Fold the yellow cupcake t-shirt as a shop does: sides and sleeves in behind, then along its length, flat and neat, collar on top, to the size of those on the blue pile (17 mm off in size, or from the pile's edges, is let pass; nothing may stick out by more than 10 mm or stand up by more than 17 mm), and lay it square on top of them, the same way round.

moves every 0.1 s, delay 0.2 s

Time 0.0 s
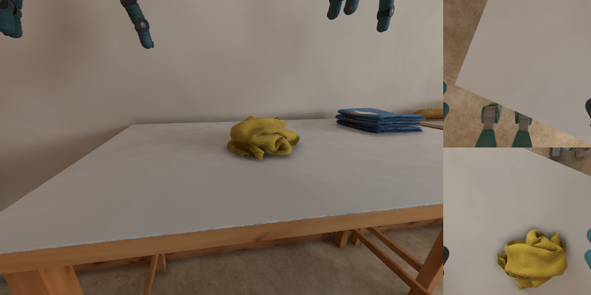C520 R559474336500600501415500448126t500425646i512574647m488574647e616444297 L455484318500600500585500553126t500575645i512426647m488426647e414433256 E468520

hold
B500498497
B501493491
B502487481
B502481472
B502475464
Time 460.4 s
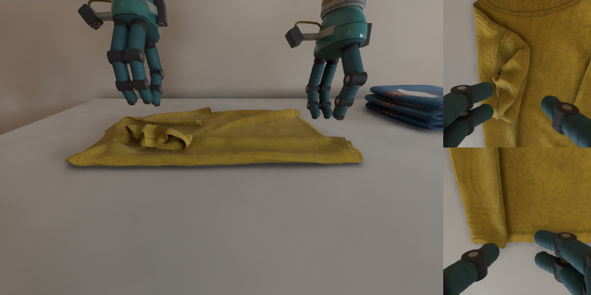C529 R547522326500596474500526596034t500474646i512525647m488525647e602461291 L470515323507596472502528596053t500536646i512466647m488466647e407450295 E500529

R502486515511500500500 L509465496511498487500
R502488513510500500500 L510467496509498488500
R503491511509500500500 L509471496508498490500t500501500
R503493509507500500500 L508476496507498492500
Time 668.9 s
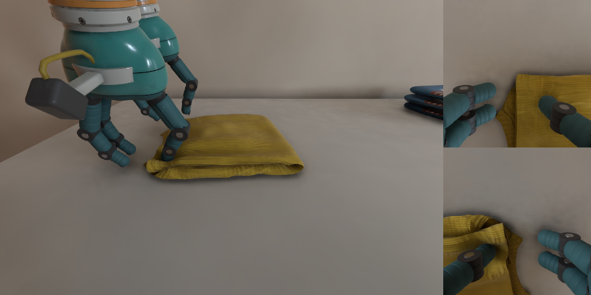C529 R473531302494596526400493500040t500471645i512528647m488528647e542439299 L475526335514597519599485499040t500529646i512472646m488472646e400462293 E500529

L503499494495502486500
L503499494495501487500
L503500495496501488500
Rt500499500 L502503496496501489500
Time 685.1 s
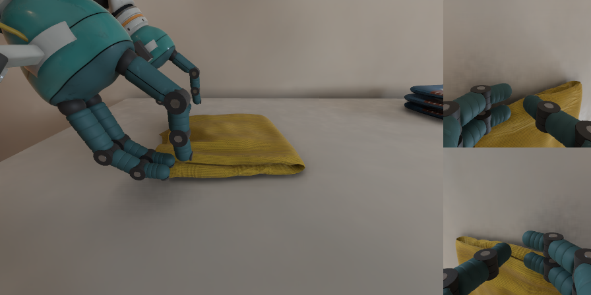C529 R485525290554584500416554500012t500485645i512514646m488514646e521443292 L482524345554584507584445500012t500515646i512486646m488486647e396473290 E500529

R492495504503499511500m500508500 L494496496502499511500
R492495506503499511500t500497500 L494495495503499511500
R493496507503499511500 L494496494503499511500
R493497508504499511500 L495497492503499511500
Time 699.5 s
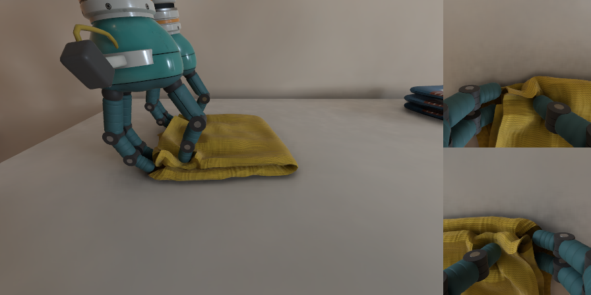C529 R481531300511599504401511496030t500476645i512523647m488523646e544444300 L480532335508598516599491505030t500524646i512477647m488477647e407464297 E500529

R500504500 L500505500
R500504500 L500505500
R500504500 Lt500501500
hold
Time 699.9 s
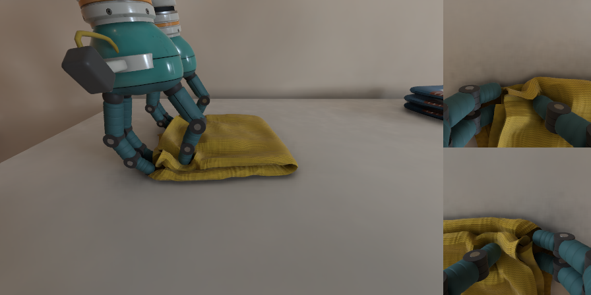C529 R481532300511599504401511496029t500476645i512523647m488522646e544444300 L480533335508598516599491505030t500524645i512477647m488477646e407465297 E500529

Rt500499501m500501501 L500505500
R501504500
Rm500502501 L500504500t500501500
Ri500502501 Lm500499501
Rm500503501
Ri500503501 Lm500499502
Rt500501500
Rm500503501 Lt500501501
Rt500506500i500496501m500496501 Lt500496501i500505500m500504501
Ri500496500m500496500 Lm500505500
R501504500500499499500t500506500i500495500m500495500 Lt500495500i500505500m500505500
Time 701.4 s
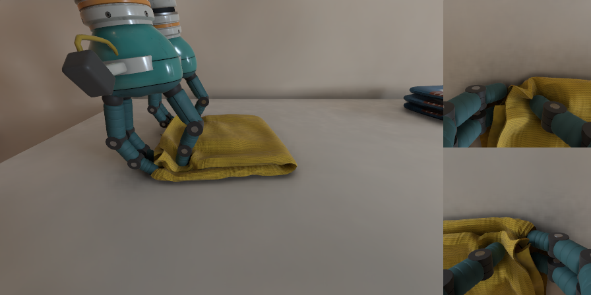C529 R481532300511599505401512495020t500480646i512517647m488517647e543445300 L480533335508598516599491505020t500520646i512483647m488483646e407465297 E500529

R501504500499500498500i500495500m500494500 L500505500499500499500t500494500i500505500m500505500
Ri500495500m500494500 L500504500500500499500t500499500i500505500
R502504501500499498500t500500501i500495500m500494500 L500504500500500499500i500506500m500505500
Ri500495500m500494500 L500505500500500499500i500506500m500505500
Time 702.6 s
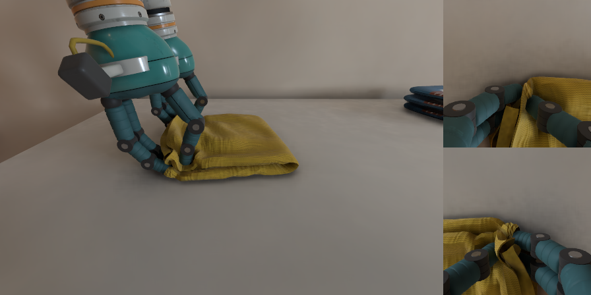C529 R481533300516599505402517495008t500477646i512502647m488502647e541445300 L481533335514598516599485505002t500514645i512498646m488492646e405466296 E500529

R501504500500500499500
R501504500 L500504500
hold
L500505500
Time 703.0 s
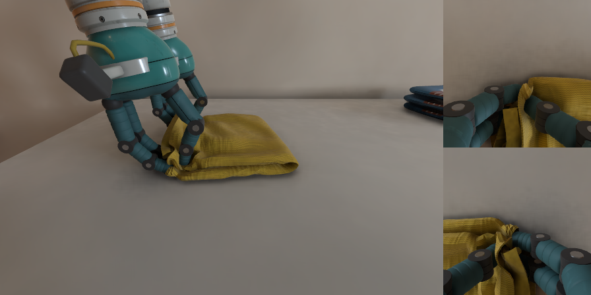C529 R482533300518598505402518494003t500481645i512502646m488500646e540445300 L481533335514598516599485505000t500513644i512498646m488494645e405466296 E500529

hold
L500505500500500500500
R501504500
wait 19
R501502500t500516494i500490495 L500502500t500485494i500511495
R502499500 L501500500t500485493i500511494m500510495
R502496500 L501497500
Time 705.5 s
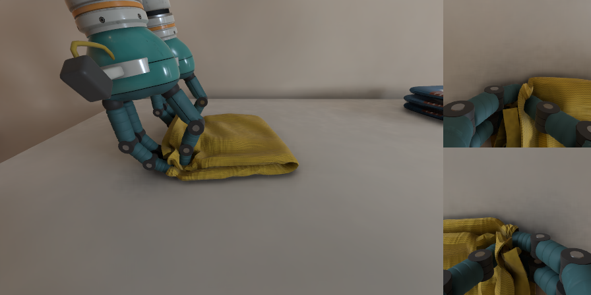C529 R482533300518598505402518495003t500481645i512502646m488500646e540445300 L481533335515598516599485505000t500513644i512498646m488494645e405467296 E500529

R502494500 L502494500
R502492500500500501500m500488494 L502492499
R503491500 L503491499m500510496
R503491500500500502500 L503491500500500501500
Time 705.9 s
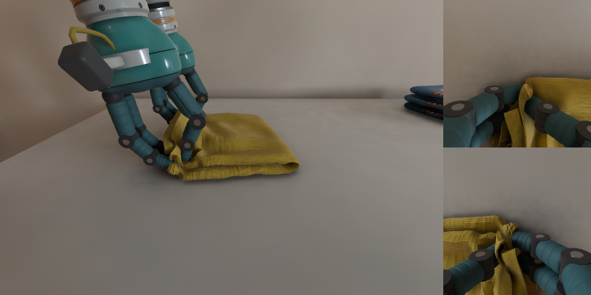C529 R482531300518598504402518494003t500482645i512502645m488500646e541444300 L481531335514598516599485505000t500513644i512498646m488494645e405466296 E500529

R502490500500500503500 L503491501500500502500
R502490500500500503500 L503491500499500502500
R503491500500500502500 L502491500499500502500
R503492500500501502500 L502491500500500502500
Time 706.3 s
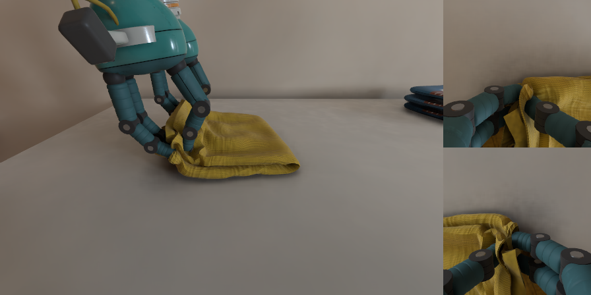C529 R483526300514599505401514494003t500482645i512502645m488500646e545441300 L483527335512598516599487505000t500513644i512498646m488495645e407464296 E500529

R502493500500501502500 L502492500
R502494500500500502500 L502494500500500501500
R502495499 L502495500
R502497500501500501500 L502497500
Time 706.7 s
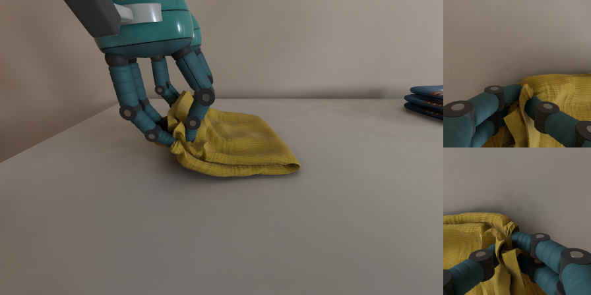C529 R484523300511599505401511495003t500482645i512502645m488500646e548439300 L483523335510598516599489505000t500513644i512498646m488495645e409461297 E500529

hold
R500500500500500500500
hold
hold
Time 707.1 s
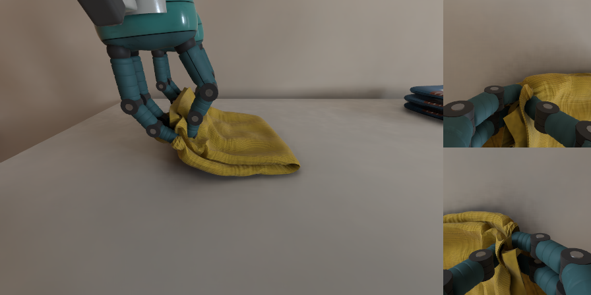C529 R485522300509599506401510495003t500482645i512502645m488500646e550438300 L484522335510598516599489505000t500513644i512498646m488495645e410461297 E500529

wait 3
R500496500 L500496500500500501500
R500492500500500501500 L500491500
R501489501 L500489501500500501500
R501488501e503490497 L500488501
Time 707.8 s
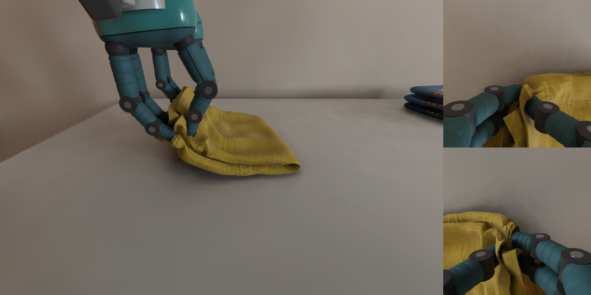C529 R485520300509599505401509495003t500482645i512502645m488500646e551437299 L484520335509598516599490505000t500513644i512498646m488495645e410459298 E500529

R500487501500500501500 L500487501501500501500
R500486501 L500486501501500502500
R500486502501500501500 L501486502
R500485503 L501485502500500501500
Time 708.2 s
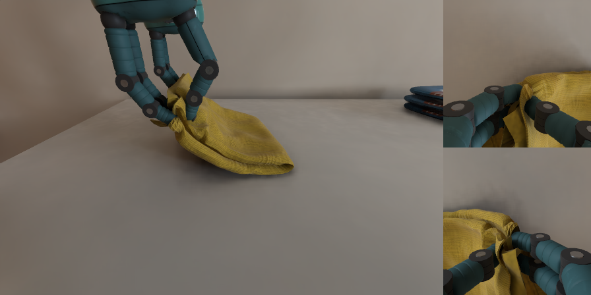C529 R485515300508600505400508495003t500482645i512502645m488500646e552435298 L484516335508598517600492505000t500513644i512498646m488495645e410457298 E500529

R500485502500500501500 L500485502501500502500
R500484503500500502500 L499484503
R500483504 L500483504500500501500
R500482504501500501500 L500482504500500502500
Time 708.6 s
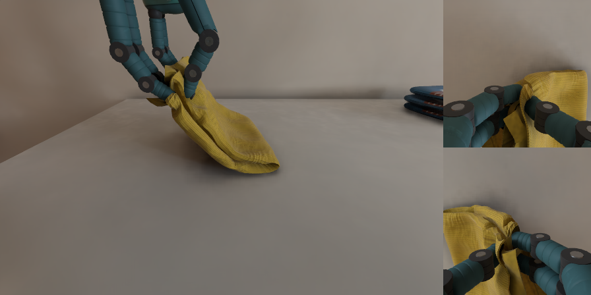C529 R485509301506600506400507495003t500482645i512502645m488501646e554432298 L484509336505598517600494505000t500513644i512498646m488495645e412454298 E500529

R500482504501500501500 L500481504501500502500
R500481504501500501500 L499481504
R498480505502500501500t500516494e502489495 L498481505501500501500
R497479506502500501500e502488494 L498480506502500501500
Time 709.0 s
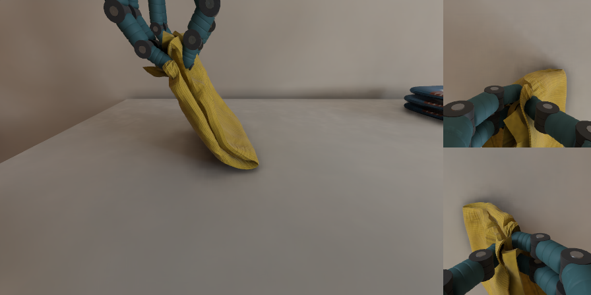C529 R485501303504600507400505495003t500482645i512502645m488501646e556429296 L484501338503598518600496505000t500513644i512498646m488495645e414450298 E500529

R498480507501500501500e502490495 L497479507502500502500
R498480509501500502500i500489495 L497479508
R498480510502500502500 L497480509501500501500
R498482509502500501500 L497483510501500501500
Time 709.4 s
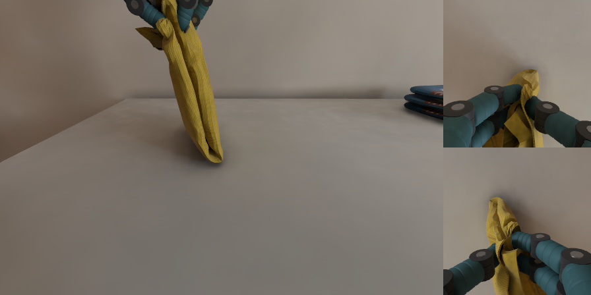C529 R484490307502599510400502495003t500482645i512502645m488501646e557423294 L482491341501598520600498505000t500513644i512498646m488495645e416444298 E500529

R497483510502500501500 L497483510501500502500
R497485511502499501500 L497484510
R498488511502499501500 L497488511502499501500
R499489511502500501500 L498489512503499501500
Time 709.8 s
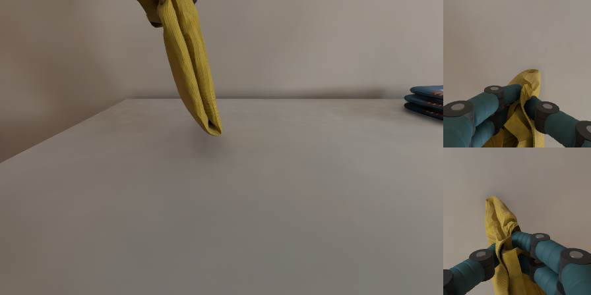C529 R483484311500599512400501495003t500482645i512502646m488501646e557422293 L481484345499598521600500505000t500513644i512498646m488495645e418442297 E500529

R499490512502500500500 L498490513
R499490514503499500500 L498490513502499500500
R498491515 L498491514503499500500
R498492515502499500500e497497498 L498492515503499500500
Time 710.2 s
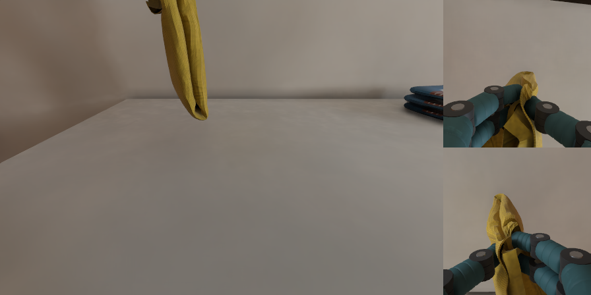C529 R482478317499599516400500494003t500482645i512502646m488501646e557421292 L480479351498597524600501506000t500513644i512498646m488495645e421439298 E500529

R499493515503499500500 L498493516502499500500
R499493515 L499493516502499500500
R500494516502499500500 L499494515502500500500
R499495516502499501500 L498495515502500500500
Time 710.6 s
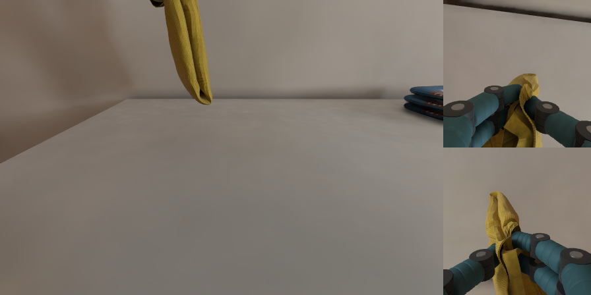C529 R482475323499598519400500493003t500482645i512502646m488501646e555420292 L479476358498596527600500507000t500513644i512498646m488495645e423438298 E500529

R499496515502499501500 L498496515502499500500
R499496515502499500500 L499496515502499500500
R500497515 L499497514502499501500
R500498514502500500500 L499498514502499501500
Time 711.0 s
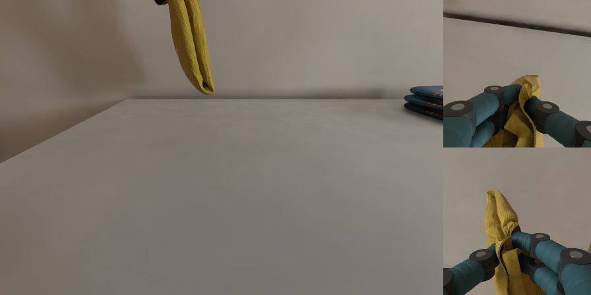C529 R482473330498598521400500491003t500482645i512502646m488501646e554421293 L479474364497595530600500508000t500513644i512498646m488495645e426438298 E500529

R500498512 L499499513502500500500
R500499511501499500500 L499499511
R499500507501499500500 L500499506501500500500
hold
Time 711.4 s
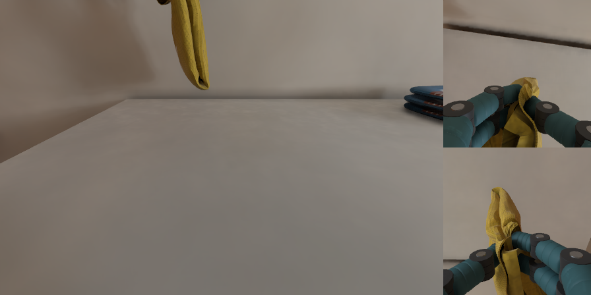C529 R481472335498597523400500491003t500482645i512502646m488501646e552422293 L478473370497595532600500509000t500513644i512498646m488495645e430437299 E500529

hold
L499500500
hold
hold
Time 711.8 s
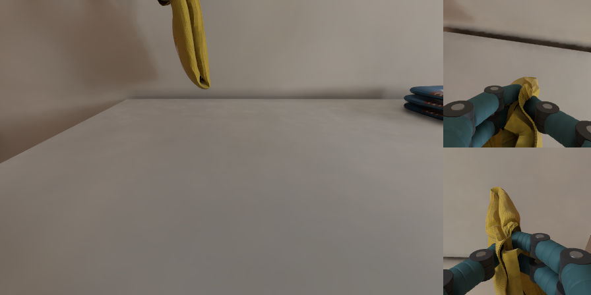C529 R481472337498597524400500490003t500482645i512502646m488501646e551423293 L478473371496594533600501509000t500513644i512498646m488495645e432437299 E500529

hold
hold
hold
hold
hold
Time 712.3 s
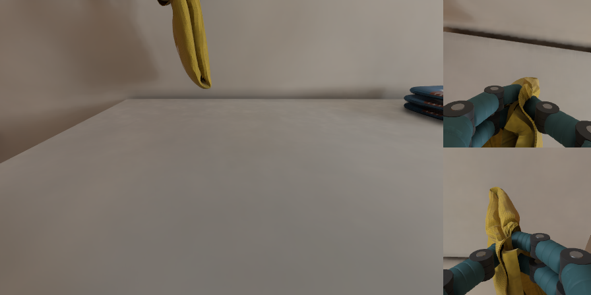C529 R481472337498597524400500490003t500482645i512502646m488501646e551423293 L478473371496594533600501509000t500513644i512498646m488495645e431437299 E500529

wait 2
B500498500
B500496500
B500494500
B500491500
B500488500
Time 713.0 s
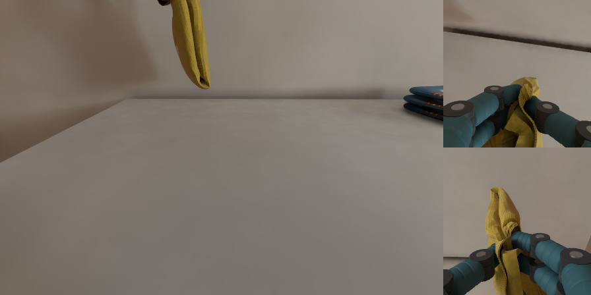C529 R481472337498597524400500490003t500482645i512502646m488501646e551423293 L478473371497594533600500509000t500513644i512498646m488495645e432437299 E500529

B500486500
B500484500
B500482500
B500480500
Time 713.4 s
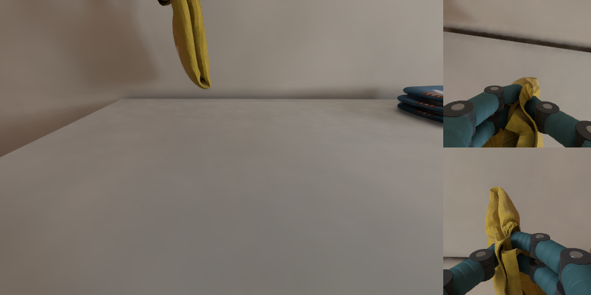C529 R481472337498597524400500490003t500482645i512502646m488501646e551423293 L478473371497594533600501509000t500513644i512498646m488495645e432437299 E500529

B500478500
B500475500
B501473500
B501472500
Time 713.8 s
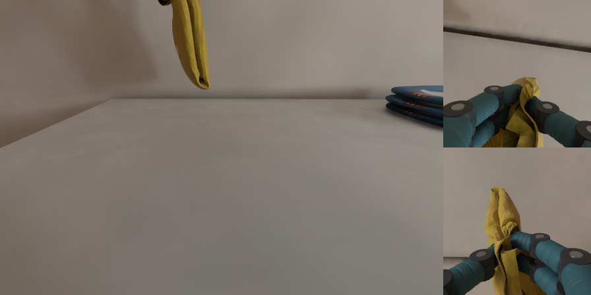C529 R481472337498597524400500490003t500482645i512502646m488501646e551423293 L478473371497594533600500509000t500513644i512498646m488495645e432437299 E500529

B500471500
B500469500
R501499499 B500467499
B500465499
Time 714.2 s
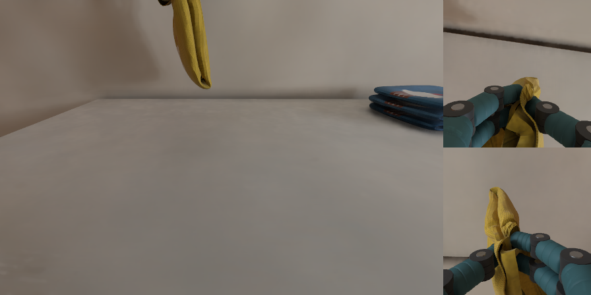C529 R481472337498597524400500490003t500482645i512502646m488501646e551423293 L478473371497594533600501509000t500513644i512498646m488495645e432437299 E500529

B500464500
B500464500
B500463500
B501462500
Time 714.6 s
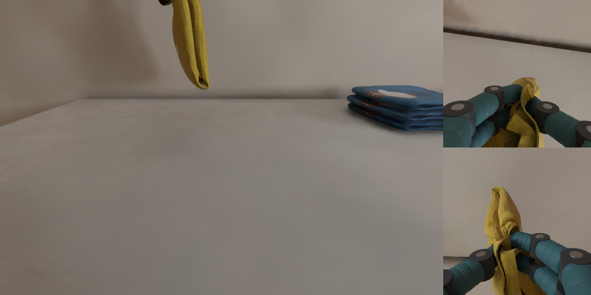C529 R481472337498597524400500490003t500482645i512502646m488501646e551423293 L478473371496594533600501509000t500513644i512498646m488495645e431437299 E500529

B501461500
B500460500
B500460500
B500460500
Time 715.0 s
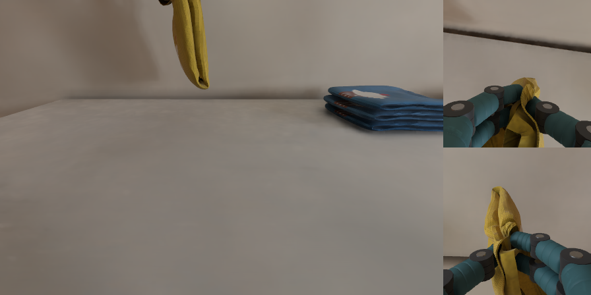C529 R481472337498597524400500490003t500482645i512502646m488501646e552423293 L478473371497594533600501509000t500513644i512498646m488495645e431437299 E500529

B500460500
B500461500
R500500500 B501461499
B501461499
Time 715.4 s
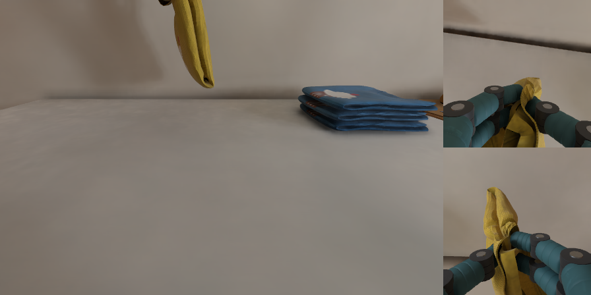C529 R481472337498597524400500490003t500482645i512502646m488501646e554423293 L478473371496594533600501509000t500513644i512498646m488495645e434437299 E500529

B500461500
B500462500
B500463500
B500464500
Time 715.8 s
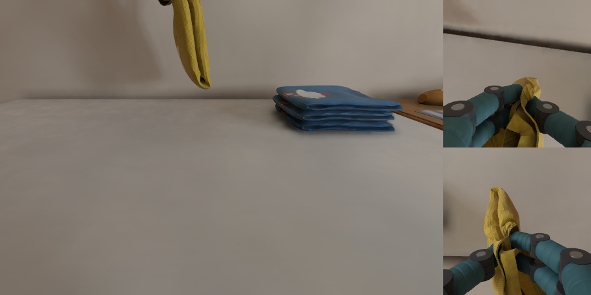C529 R481472337498597524400500490003t500482645i512502646m488501646e551423293 L478473371496594533600501509000t500513644i512498646m488495645e431437299 E500529

B500465500
L500500500 B501467500
B501468500
B500469500
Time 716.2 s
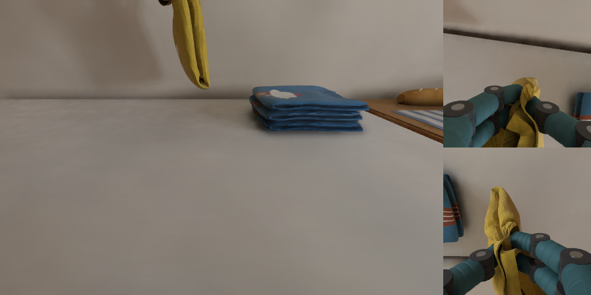C529 R481472337498597524400500490003t500482645i512502646m488501646e551423293 L478473371496594533600501509000t500513644i512498646m488495645e431437299 E500529

B500471500
B500473500
B500475500
B500477500
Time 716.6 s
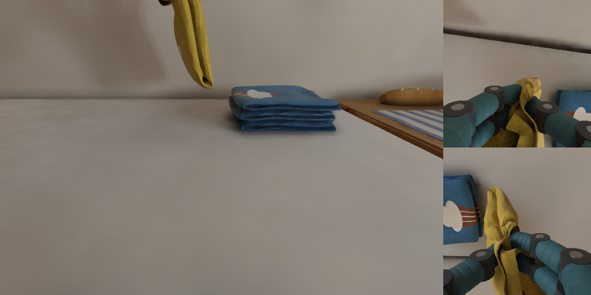C529 R481472337498597524400500490003t500482645i512502646m488501646e551423293 L478473371496594533600501509000t500513644i512498646m488495645e431437299 E500529

B500479500
B500481500
B500483500
B500485499
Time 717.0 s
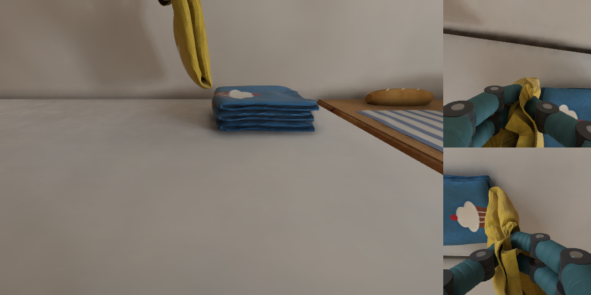C529 R481472337498597524400500490003t500482645i512502646m488501646e551423293 L478473371496594533600501509000t500513644i512498646m488495645e431437299 E500529

B500487499
B500490500
B500492501
B500495500
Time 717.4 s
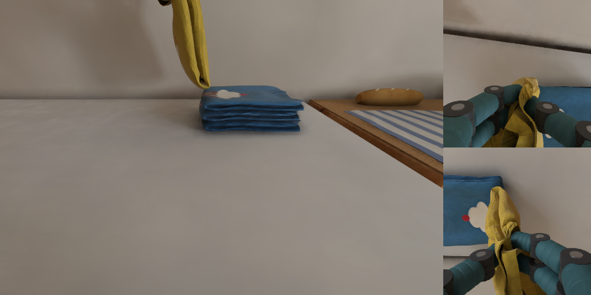C529 R481472337498597524400500490003t500482645i512502646m488501646e551423293 L478473371496594533600501509000t500513644i512498646m488495645e431437299 E500529

hold
hold
hold
hold
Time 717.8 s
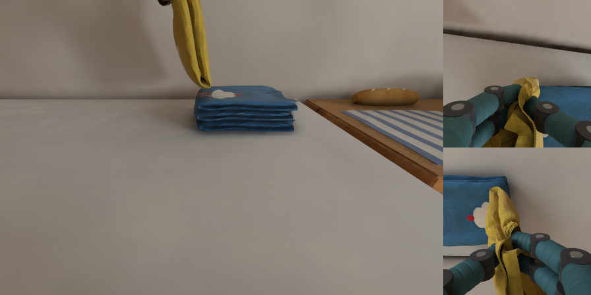C529 R481472337498597524400500490003t500482645i512502646m488501646e551423293 L478473371496594533600501509000t500513644i512498646m488495645e431437299 E500529

hold
hold
E500486
E500461
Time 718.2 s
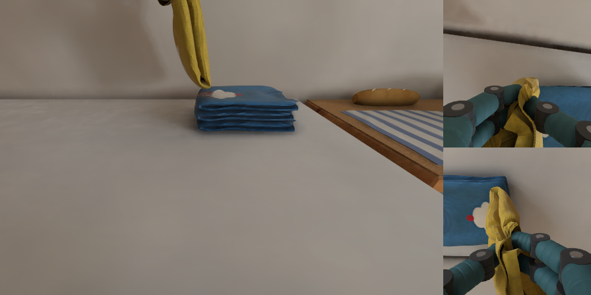C529 R481472337498597524400500490003t500482645i512502646m488501646e551423293 L478473371496594533600501509000t500513644i512498646m488495645e431437299 E500529

E500437
E500428
E500443
hold
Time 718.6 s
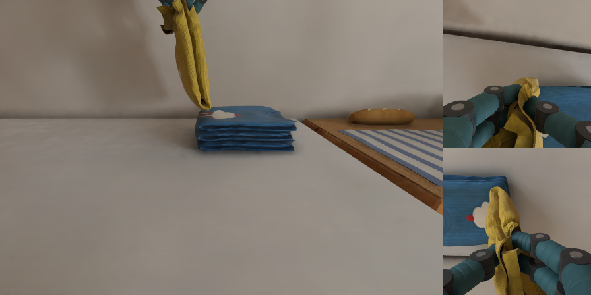C521 R481475336498597524400500490003t500482645i512502646m488501646e551426293 L478476371496594533600501509000t500513644i512498646m488495645e432440299 E500521

hold
hold
hold
hold
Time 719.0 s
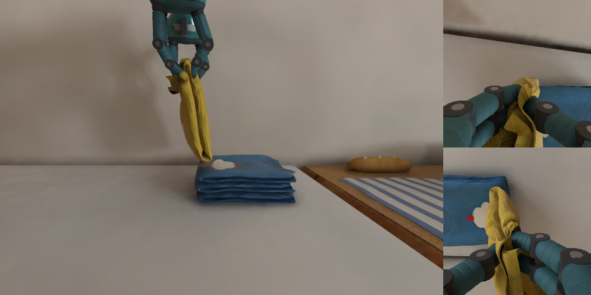C510 R481480336498597524400500490003t500482645i512502646m488501646e551431293 L478481371496594533600501509000t500513644i512498646m488495645e431445299 E500510

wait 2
R497501498 L497501499
R493501497 L493501497
R491502496 L491502496
R491503496 L491503496
